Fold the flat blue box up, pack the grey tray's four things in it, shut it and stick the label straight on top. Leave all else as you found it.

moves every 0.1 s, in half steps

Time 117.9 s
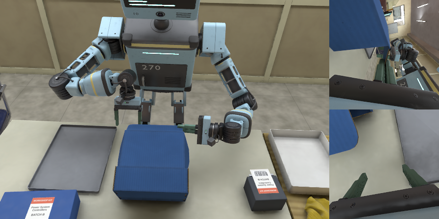C538 R460701475498595469400500506090e387665502 L516686452402509519501412547002e601695509

R551506483504500500500e544482463 L499524497447500506500
R579510471504498500500e569490451 L500522494447500506500
R586512470504498500500e582502456 L501522492447498506500
R586512470504500500500e584506463 L500518494457498506500
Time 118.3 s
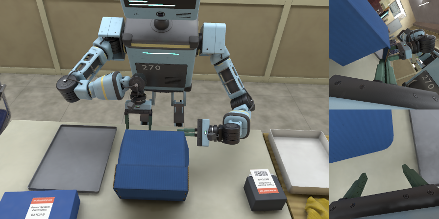C538 R475703470499596472400500505090e400664493 L516691451402514515503436577002e599698512

R586512470504500500500 L499508497478500502500
R568510476
R535504487 L500498500497500503500
hold
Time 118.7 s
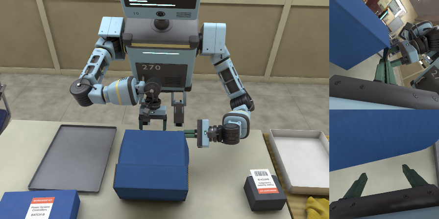C538 R489705465498597474400500505090e414665488 L516693450402515514503443582002e599698512

hold
hold
hold
hold
L500496500
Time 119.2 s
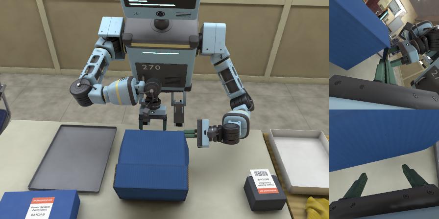C538 R488705465499596474400500505090e414665488 L515693450402515513502443582002e599698512

hold
hold
L502498501
hold
R499500497
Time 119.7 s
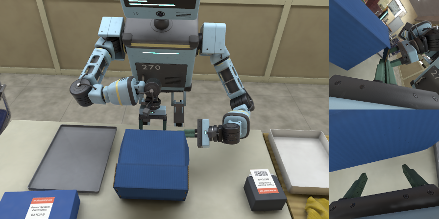C538 R488705465499596474400500505090e414665488 L516692450402515514503443582002e599698512

R491512479500498500500
R483524460
R485530467502498501500
R493526485
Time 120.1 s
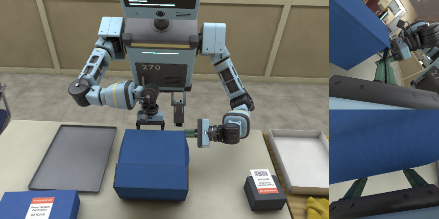C538 R486709459499597474400500504090e412666489 L516692450402515514502443582002e599698512

R500522496
R501518498 L500500500
R501512498 L494508500490500503500
L487518500482498504500
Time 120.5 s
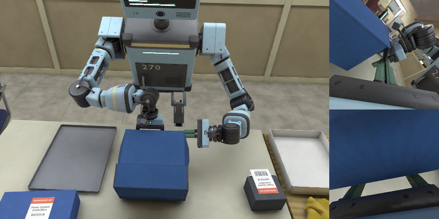C538 R485713458499597474400500503090e412668490 L515693450402516513502445584002e599699512

L487522501479498505500
L489522500477498504500
L492524499477500504500
L496526499477500504500
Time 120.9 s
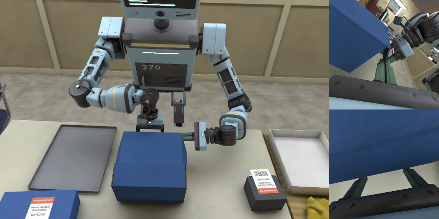C538 R486713458499597474400500503090e412668490 L513698450402517510502459591002e597701515

L499528502477500504500
L499526504479500505500
L500524504480500503500
L500524506482500504500e501508515
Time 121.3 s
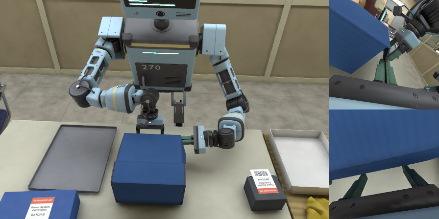C538 R486713458499597474400500503090e412668490 L513705451402518507502473596002e596704517

L500518513488500504500
L501514522
L499508519
hold
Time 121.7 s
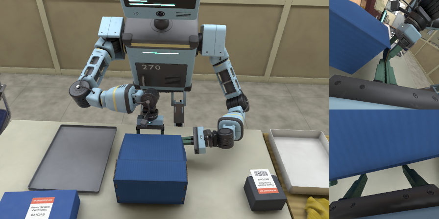C538 R486714459499597475400499502090e412668490 L513707453401516504501479598002e597705521

hold
hold
R501492509
R502488524494502498500 L500500506
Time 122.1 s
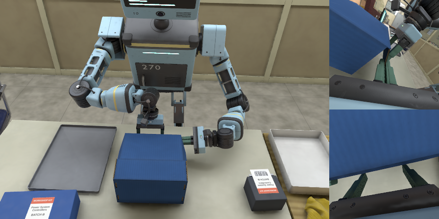C538 R486713460499597475400499502090e412668490 L513708454402517506502478598002e597705521

R505478532485502499500 L500488496515504499500
R510470531477502500500e500492496 L499470485530500500500
R513464528470502500500e507486492 L499464480536500500500
R512466526472502500500e514488492 L499460478535500502500
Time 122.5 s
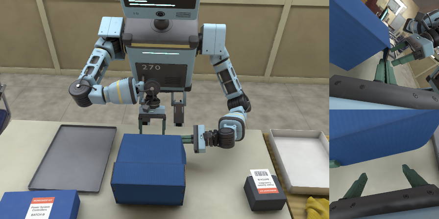C538 R488706467499591458400500504090e412666489 L513702451402517510502458591002e597702516

R507478515483502500500 L500456477535500502500
L500458477538500501500
L499458474536500500500
R500500500500500500500 L500458472532500501500
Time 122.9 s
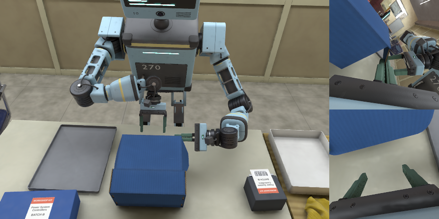C538 R488704468498588453400501504090e413666489 L513693445402515514501434576002e596697509

R500500500 L500458470531500503500
L498460470530500500500
L497464467530500500500
L499466463530500500500
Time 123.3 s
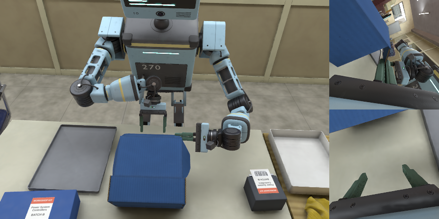C538 R488704468498588453400501504090e413666489 L512684439402511518501419558002e593692501

L499466461530500500500
L499466463528498500500
L499470461530498500500
L500470460530498500500
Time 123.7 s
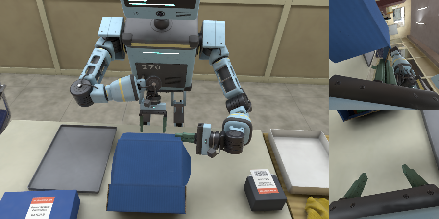C538 R488704468498588453400501504090e413666489 L512678431402508519501409541002e588686493

L499472457530500500500
L499474457530500498500
L499476455532498499500
L498478452535498498500
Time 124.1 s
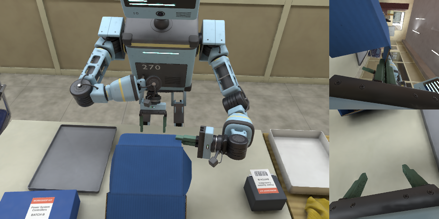C538 R488704468498588453400501504090e413666489 L512672422402504521500402519002e582677485

L498480452535498498500
L499482457533500497500
L500490472522500499500
hold
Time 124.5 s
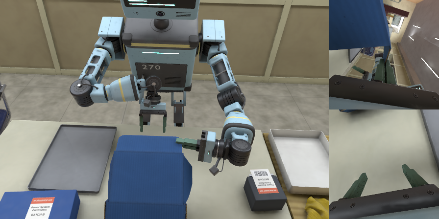C538 R488704468498588453400501504090e413666489 L512668414402500521500400497002e573666479

hold
hold
L500492500510498497500
L501482503520500499500
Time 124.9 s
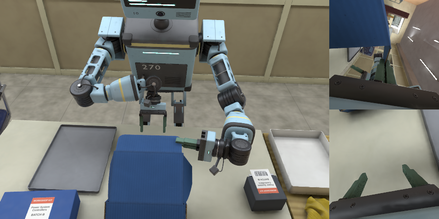C538 R488705468498588453400501504090e413666489 L511667414402499521499400492002e573667479

L500476504522500499500
L500476506522500499500
L501478509522500499500
L501484509522502499500e518504504
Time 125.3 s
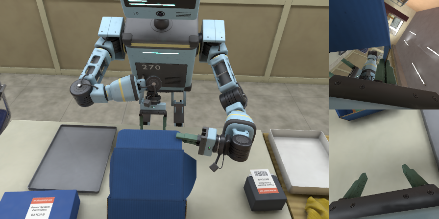C538 R488704468499588453400501504090e413666489 L512662415402496520499403475002e576668480

L500486506522502499500e514500503
L500486506522500498500
L501488509520500497500
L501492509520500499500
